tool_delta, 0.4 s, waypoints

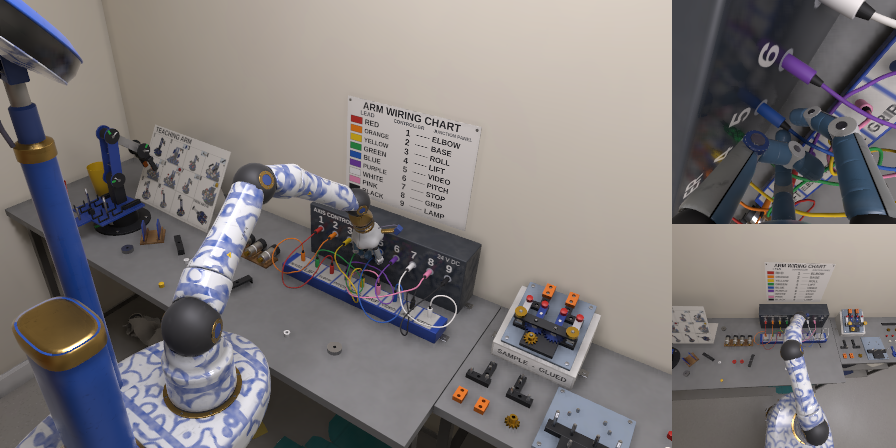R 123 924 1303, 25 91 32, -54 41 -74, 24, tips 0 28 102, 14 7 146, -15 7 146. Base. Camera 1841, 0 53 85, 100 -1 0

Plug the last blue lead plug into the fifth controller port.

R501504484499500500498t500500501i498499500m502501501 B500500500
